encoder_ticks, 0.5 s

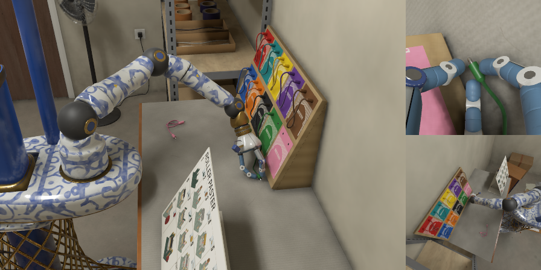R joints -51 75 -49 79 9 39 -90, 658 55 17, 27 -59 -76, -31 70 -65, 19, tips 0 -19 147, 16 7 146, -14 8 145. Torso joints 585. Base. Camera 327 -1026 963, 10 81 -57, 99 -12 -1
1473,2896,1492,2951,2154,2490,1026,19,0,-19,147,16,7,146,-14,8,145,585,0,0,2048

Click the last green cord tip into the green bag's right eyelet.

1475,2900,1494,2949,2155,2488,1028,14,0,-14,147,7,5,145,-9,5,145,585,0,0,2048
